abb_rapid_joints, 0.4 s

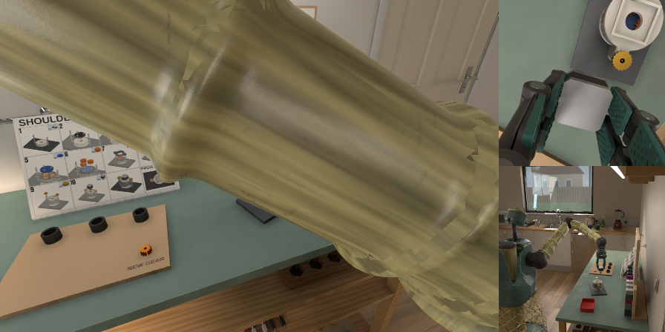R joints 121 8 -94 119 -118 75 31, 265 -733 1000, 0 0 -100, -41 91 0, 41. Torso joints 523. Camera 365 -162 1263, -20 -86 -47, -97 24 -3
MoveAbsJ [121.5,7.8,-94.3,119.2,-117.9,74.9,31.2], vmax, fine, tool0;
g_MoveTo 41.5;
Set_torso [522.8];

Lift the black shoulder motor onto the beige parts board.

MoveAbsJ [118.0,3.0,-90.2,112.9,-115.5,78.5,42.2], vmax, fine, tool0;
g_MoveTo 29.5;
